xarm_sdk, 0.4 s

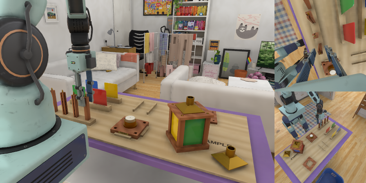R 391 146 116, 0 0 -100, 100 0 0, 40. Base. Camera -166 -337 406, 85 40 -34, 42 -91 0
arm.set_servo_cartesian([391.4, 146.1, 116.3, -179.9, 0.2, 90.2])
arm.set_gripper_position(243)
base.move(0.0, 0.0, 0.0)

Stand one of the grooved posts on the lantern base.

arm.set_gripper_position(1)
